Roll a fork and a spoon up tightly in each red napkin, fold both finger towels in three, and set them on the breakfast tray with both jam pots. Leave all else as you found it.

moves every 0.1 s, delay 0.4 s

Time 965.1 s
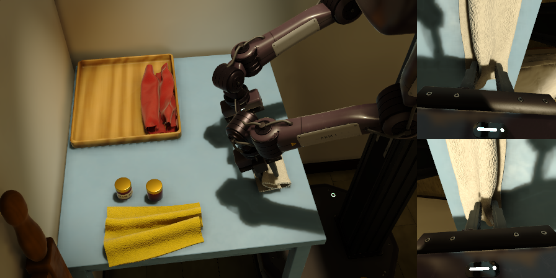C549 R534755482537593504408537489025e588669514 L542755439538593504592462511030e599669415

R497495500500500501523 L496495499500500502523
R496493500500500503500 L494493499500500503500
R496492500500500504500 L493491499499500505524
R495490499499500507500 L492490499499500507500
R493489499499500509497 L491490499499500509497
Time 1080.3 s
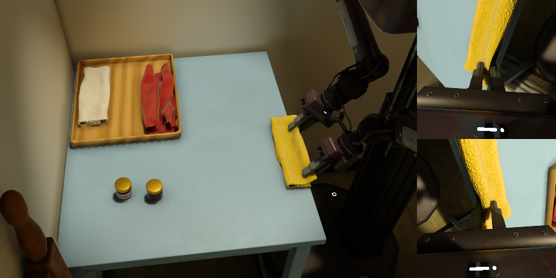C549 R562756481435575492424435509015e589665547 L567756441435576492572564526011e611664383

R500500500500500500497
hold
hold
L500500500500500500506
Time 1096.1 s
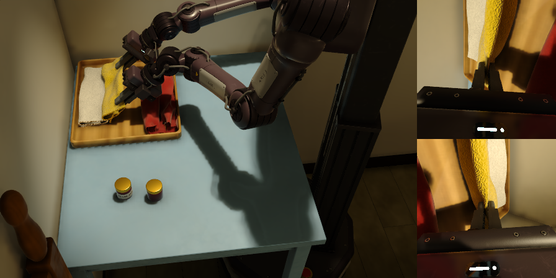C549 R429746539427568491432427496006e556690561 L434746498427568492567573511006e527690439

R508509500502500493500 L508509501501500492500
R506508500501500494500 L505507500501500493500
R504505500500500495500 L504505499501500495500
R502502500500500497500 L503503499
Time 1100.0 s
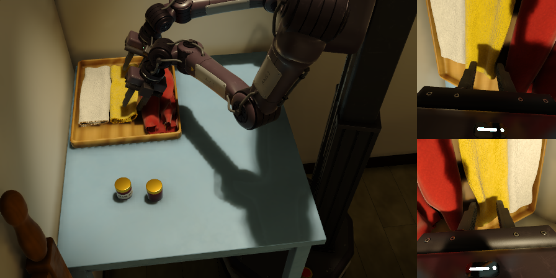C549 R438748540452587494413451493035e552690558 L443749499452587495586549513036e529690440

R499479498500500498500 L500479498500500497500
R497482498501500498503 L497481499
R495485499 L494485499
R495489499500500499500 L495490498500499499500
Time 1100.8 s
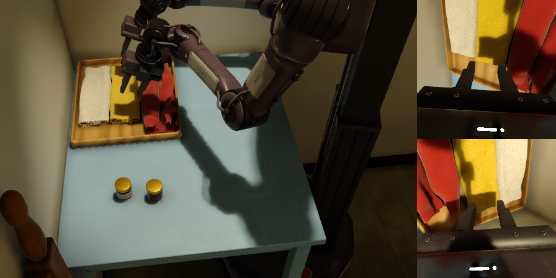C549 R439735540458590495410457493038e549691552 L444735499457590495589543513041e522689437

L501499499
hold
L501499499
hold
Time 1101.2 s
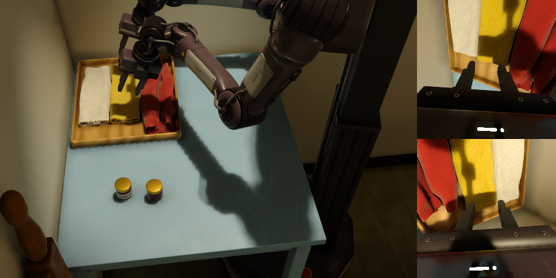C549 R438733539458591495410458493041e548691551 L442733499458591495590542514041e521688438

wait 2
R503497499 L501498492501501499500
R507494498500501500505 L502496484502501497505
R511491496 L503495476502501495500
R513490495500501500509 L503494470502501494509
R514490495 L503495467502501494500
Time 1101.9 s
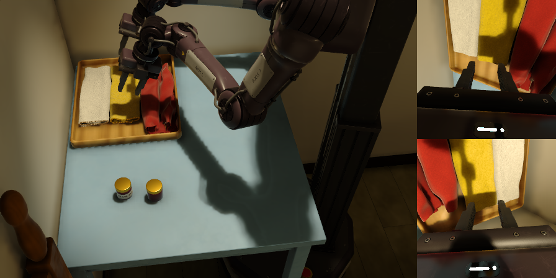C549 R438733540458591495410458493041e548691551 L442733499458591495590542514041e521688437

R514490495500501500508 L503496467503501493503
R514490495 L503498467503501493500
R515490495499500500504 L503498467502501494503
R515491495499501500500 L503498467502501494500
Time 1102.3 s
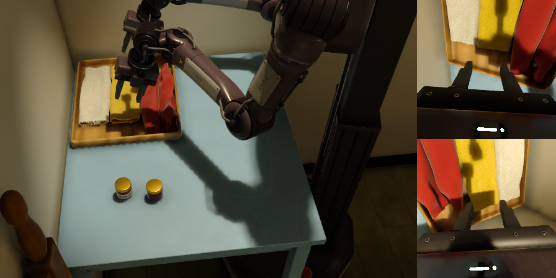C549 R442729538458591496409458494050e551692549 L443731488466594499593534514050e524690432

R515491495500501500504 L502499467502501494500
R515491495500501500500 L502501467502501495500
R515492495499501500504 L502501467502501495504
R515492494 L502502467502501495500
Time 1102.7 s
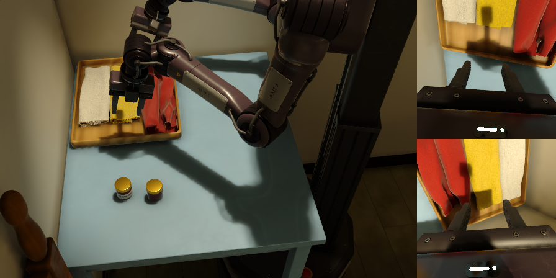C549 R448725536458591495410458495058e556693545 L444730473475597503596524513056e531692429

R515492494500501500504 L501504468502500495500
R515492494 L502506468502500495500
R515492494500501499504 L501506467502501495503e495499502
R515492493 L501507467502501495500
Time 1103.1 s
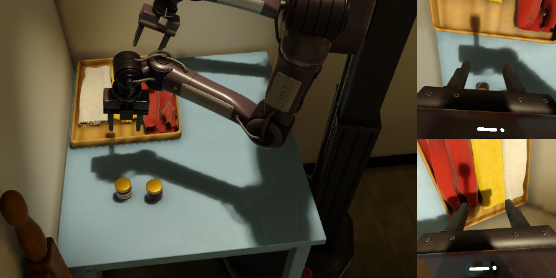C549 R455722534458590495409458497066e561694541 L445731459483598507598516512060e536693429

R515493493499501500504 L500508468502500496500
R516494493 L501509469502500496500
R515494494 L501509470501500497500
R512495495 L501508476501500497500
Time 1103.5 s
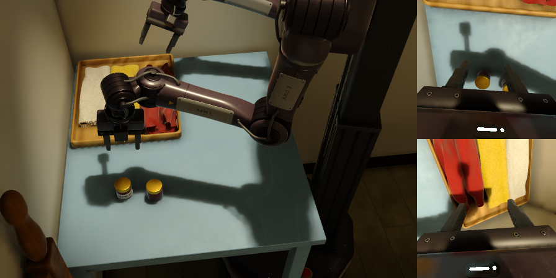C549 R461718531458591496409458498074e566694537 L445734444491599511599508511063e537693431

R509497496 L500506483
R505498498 L500502491500500499500
hold
hold
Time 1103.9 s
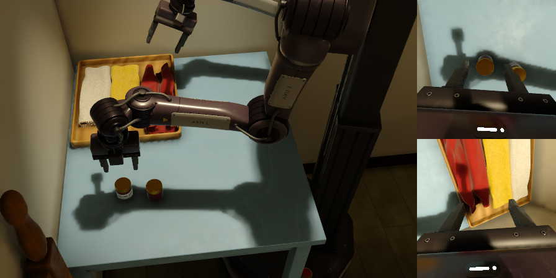C549 R467716529458591495409458499078e571694534 L445737432496599513599502511063e534693432

hold
hold
hold
R501500501 L501499501
hold
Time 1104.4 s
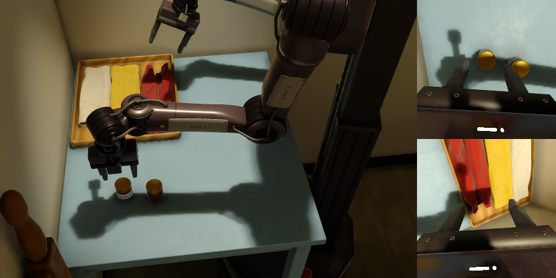C549 R469715528458591495409458499078e573694534 L445739427499599514599500511063e533692432

R502500501
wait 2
L501503501
L501508502
L501512503
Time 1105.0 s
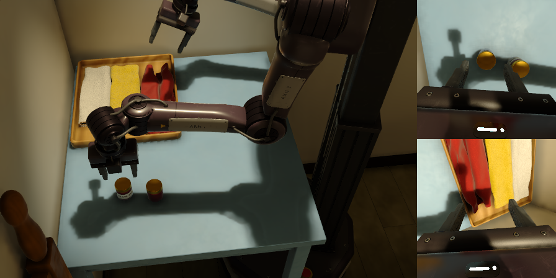C549 R469715528458591495409458499078e573694534 L445739428499599514599500511063e533692432

L501515503
L501516502
L501516502
R501499500 L501516502
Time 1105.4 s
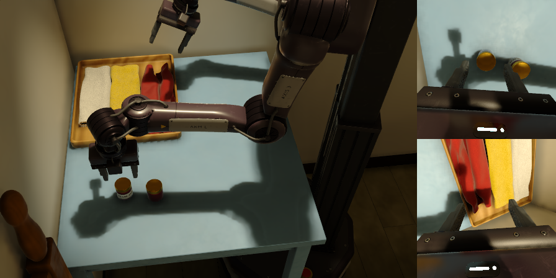C549 R469715528458591495409458499078e573694534 L445741428499599514599500511063e533692433

L501515501
L501514501
L501512501
L501510500
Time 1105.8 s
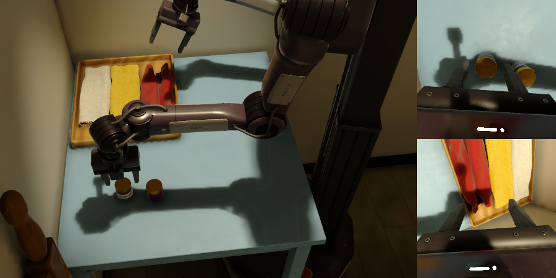C549 R469715528458591495409458499078e573694534 L445748429499599514599499511063e533692436

L501506500
L501503501
hold
hold
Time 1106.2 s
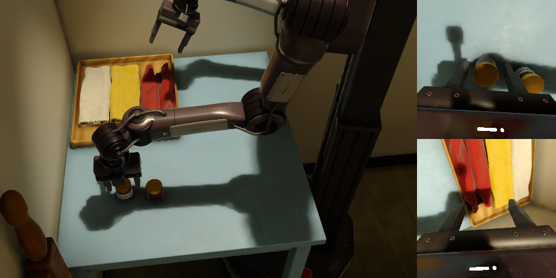C549 R469715528458591495409458499078e573694534 L445755429499599514599499511063e533692438

hold
L501499500500500500497
hold
hold
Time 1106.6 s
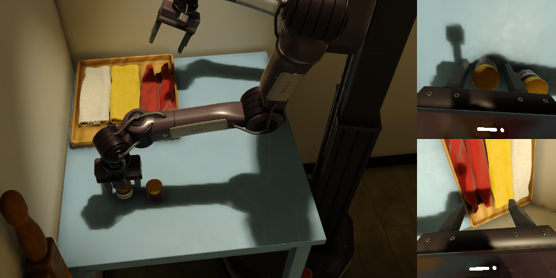C549 R469715528458591495409458499078e573694534 L445757430499599514599500511063e532692439

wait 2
L501499500500500501497
hold
L501499500500500500497
hold
L501500500500500500497
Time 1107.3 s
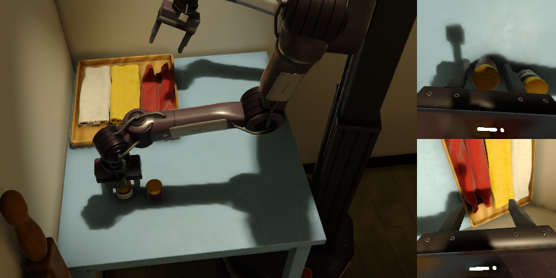C549 R469715528458591495409458499078e573694534 L445757430499599514599500511060e532692439

hold
L501499500500500500497
hold
L501499500500500500497
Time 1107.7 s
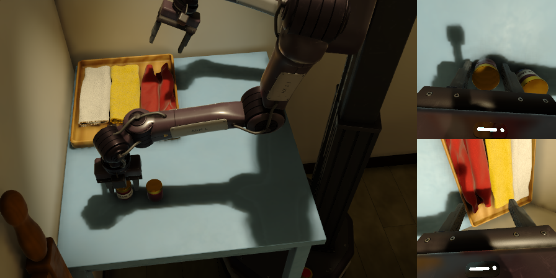C549 R469715528458591495409458499078e573694534 L445757429498599514599500511054e532692439

hold
L501499500500500500497
hold
L501499500500500500497
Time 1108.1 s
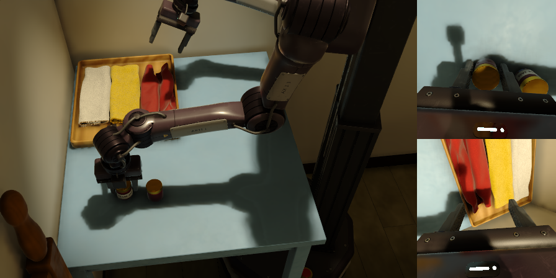C549 R469715528458591495409458499078e573694534 L445757429499599514599500511048e532692439

hold
L501499500500500500497
hold
L501499500500500500497
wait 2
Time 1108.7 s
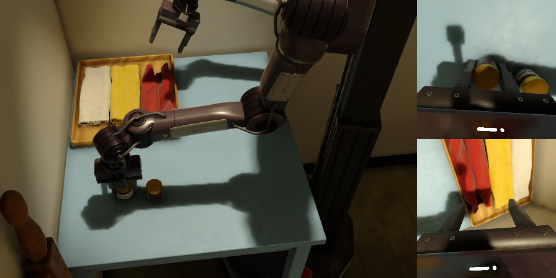C549 R469715528458591495409458499078e573694534 L445757429499599514599499511042e532692439

hold
hold
Le503501497
hold
L501499500e503502496
Le503501495
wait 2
Le499500495
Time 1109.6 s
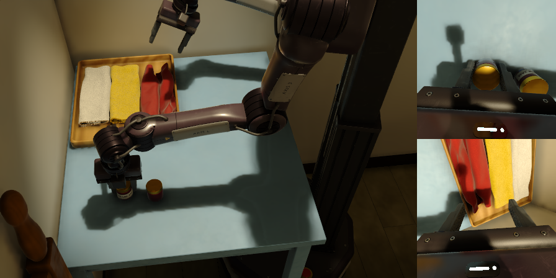C549 R469715528458591495409458499078e573694534 L445757429499599514599499511042e533692438

L501497501
L501492500
L500485502
L499480504
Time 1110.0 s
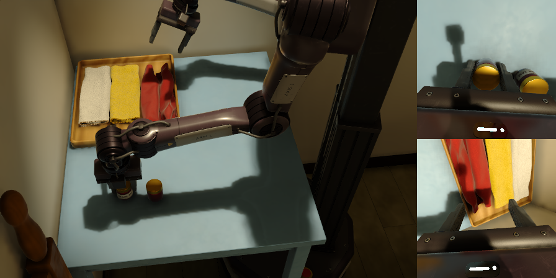C549 R469715528458591495409458499078e573694534 L445757429499599514599499511042e534692436

L497480508
L494482515
L491484520
L489488523
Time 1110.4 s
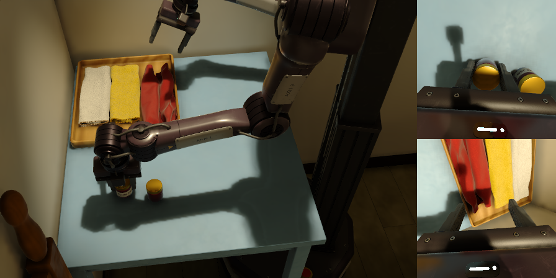C549 R469715528458591495409458499078e573694534 L444754430499599514599500511042e534692436

L488492525
L489494525
L490497524
L490498524
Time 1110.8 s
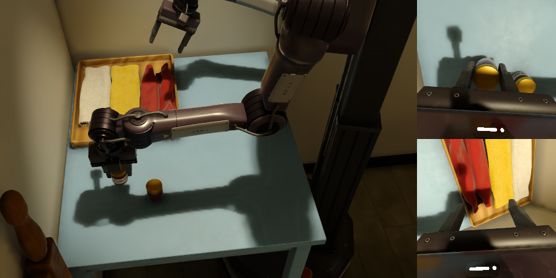C549 R469715528458591495409458499078e573694534 L442746436499599514599500511042e532692437

L490498524
L490498524
L490498525
L490499525
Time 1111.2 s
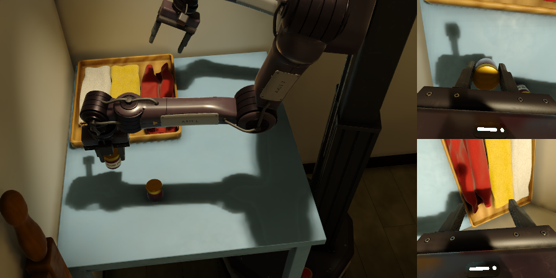C549 R469715528458591495409458499078e573694534 L436744446499599514599499511042e528690438

L489498525
L489498524
L489499524
L490500524
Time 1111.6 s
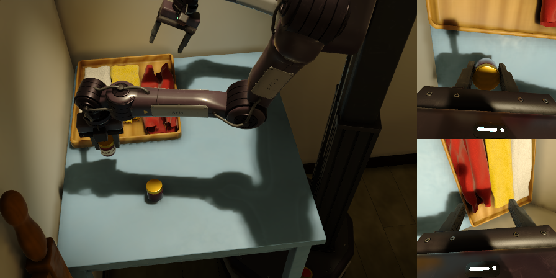C549 R469715528458591495409458499078e573694534 L431744457499599514599499511042e522688440

L490501523
L490504522
L491506520
L492506516
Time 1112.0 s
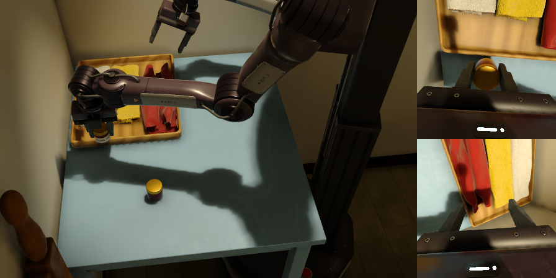C549 R469715528458591495409458499078e573694534 L426744468499599514599499511042e516685443

L495504511
hold
L501499501
hold
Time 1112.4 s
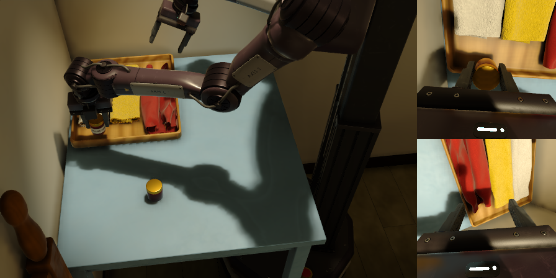C549 R469715528458591495409458499078e573694534 L422745477499599514599499511042e509680446

L501499499500500501500
hold
hold
hold
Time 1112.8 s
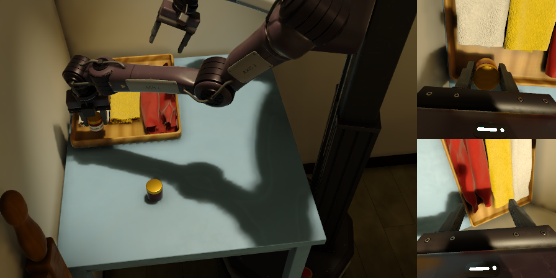C549 R469715528458591495409458499078e574694534 L420747481499599514599499511042e506678447

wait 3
L501501499
L502505499
L502508499
L502509499
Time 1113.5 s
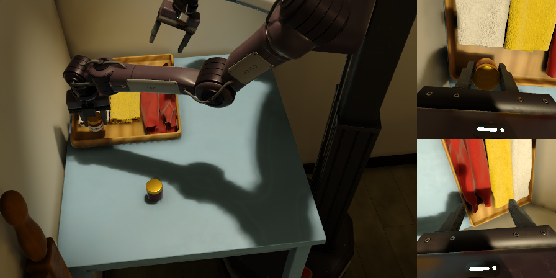C549 R469715528458591495409458499078e573694534 L420747481498599514599500511042e507678447

L500508499
L501507499
L501505500
L501504500
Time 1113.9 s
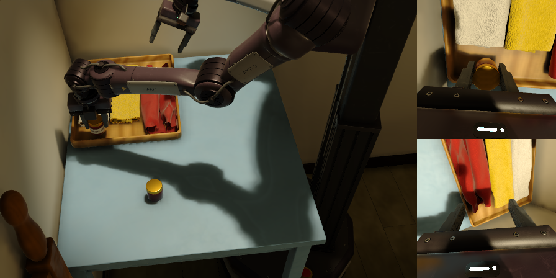C549 R469715528458591495409458499078e573694534 L420750480498599514599500511042e506678447

L501502500
L502501499
hold
hold
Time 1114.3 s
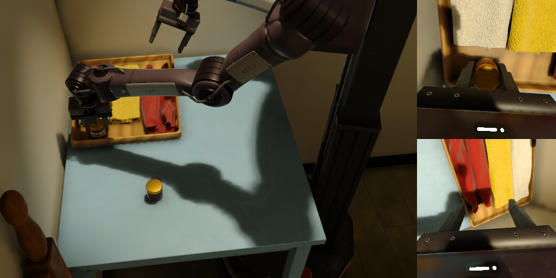C549 R469715528458591495409458499078e573694534 L420754480498599514599500511042e505677447

L501499500
hold
hold
L501499500500500500522
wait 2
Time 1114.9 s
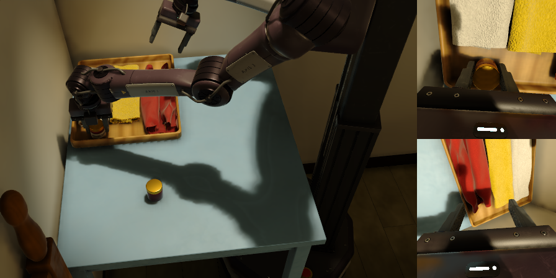C549 R469715528458591495409458499078e574694534 L420755480498599514599500511042e505677447

hold
hold
hold
hold
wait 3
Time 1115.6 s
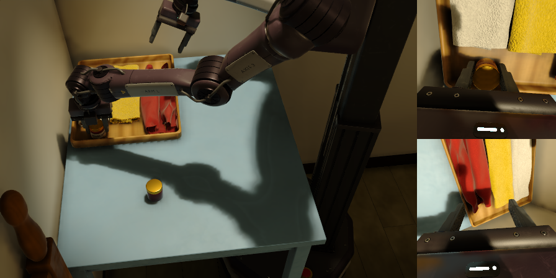C549 R469715528458591495409458499078e573694534 L420755480498599514599500511042e505677447

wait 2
L502496499
L502493499
L501489498
L502484497
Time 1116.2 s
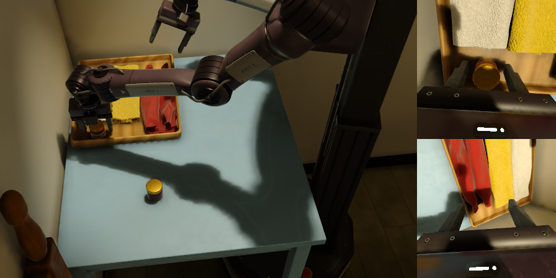C549 R469715528458591495409458499078e573694534 L420755481498599514599500511064e505677447

L503476494
L505473491
L507477487
L510484483
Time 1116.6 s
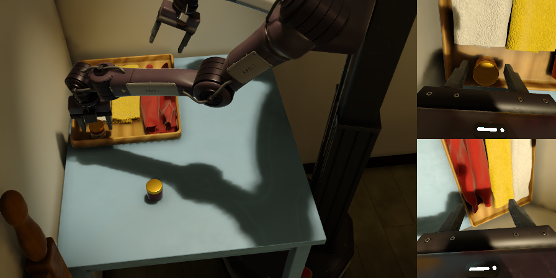C549 R469715528458591495409458499078e573694534 L420752480498599514599500511064e506678447

R501499500500501500500 L514490481
L517494479
L520496477
L523497476
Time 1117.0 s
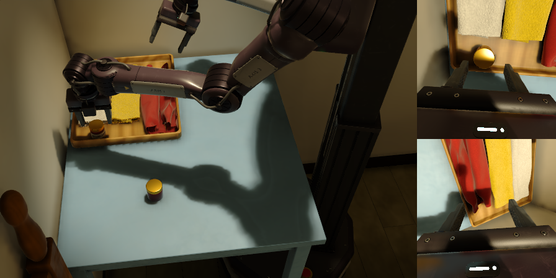C549 R469715528458591495409458499078e574694534 L422741476498599514599500512064e510681446

L526498475
L527498475
L527498475
L525499476
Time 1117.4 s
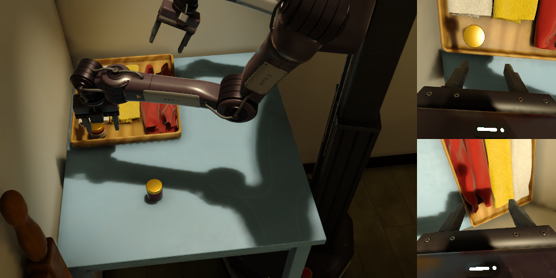C549 R469715528458591495409458500078e573694534 L428739467498599514599500511064e519686443

L516499485
hold
R500500500 L501500500500500500503
L507500492
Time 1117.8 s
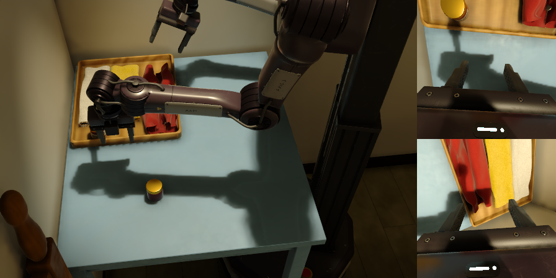C549 R469715528458591495409458500078e573694534 L440738456498599514599500511064e531691441

L517499482
L523500476e520504496
L524501476
L523503476
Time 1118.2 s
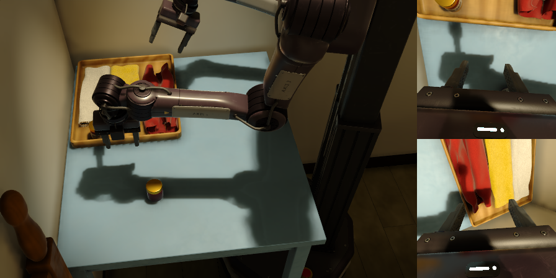C549 R469715528458591495409458500078e573694534 L443738452498599514599500511064e535692441

L522505477
L521506477
L521506477e515500498
L518506481e513500496
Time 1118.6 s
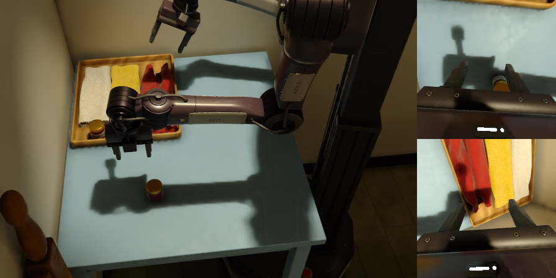C549 R469715528458591496409458500078e573694534 L453739442498599514599501511067e543693440

L514505485e509500496
L508503491
hold
hold
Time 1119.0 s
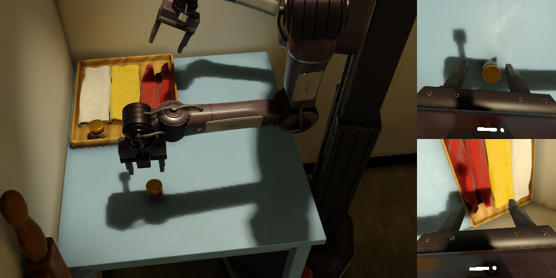C549 R469715528458591495409458500078e573694534 L462742432498599514599500511067e551693440

L501499500
L502499500500500500497
L502502499498500499500
L502506498496500499500
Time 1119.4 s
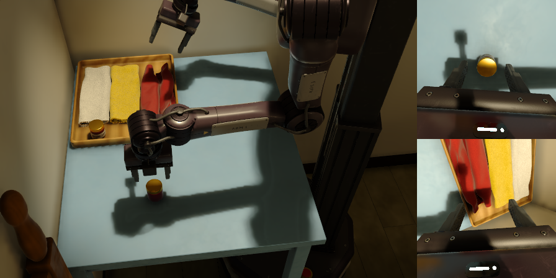C549 R469715528458591495409458500078e573694534 L464743429498599514599500511067e554693440

L502511497495500500500
L503514497495500500500
L502515498
L501515499499500500500
L501514501
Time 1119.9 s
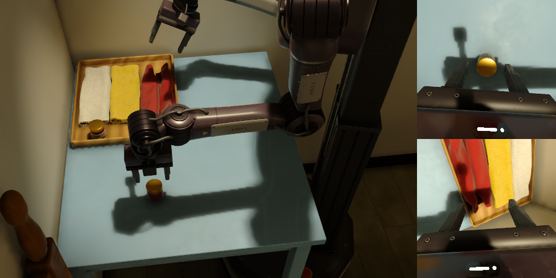C549 R469715528458591495409458500078e573694534 L465743428499599512599500511064e555693437

L501513501
L501511501
L500507500
L501504500
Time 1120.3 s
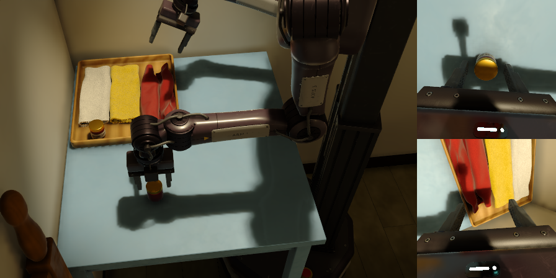C549 R469715528458591496409458500078e573694534 L465751427499600506599500511064e556694434

hold
hold
hold
hold
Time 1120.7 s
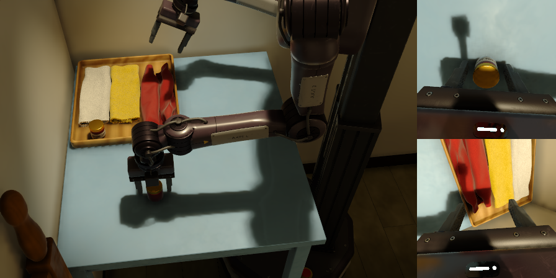C549 R469715528458591495409458500078e573694534 L465756428499600506599500511064e555694434

hold
L500499501
hold
hold
L501499500500500500497
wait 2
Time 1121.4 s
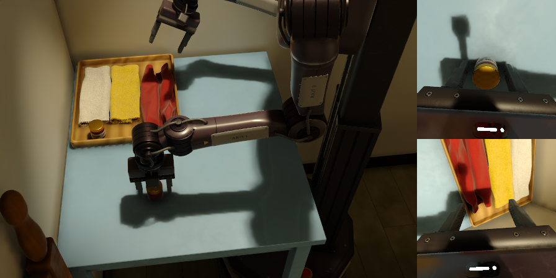C549 R469715528458591496409458500078e573694534 L465756428499600506599500511064e555694434

hold
L501500500500500500497
hold
L501499500500500500497
hold
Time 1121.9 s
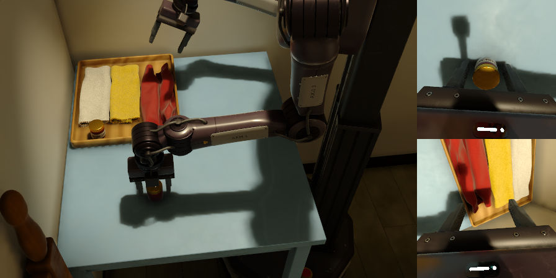C549 R469715528458591496409458500078e573694534 L465756428499600506599500511061e555694434

L501499501500500500497
hold
L501499500500500500497
hold
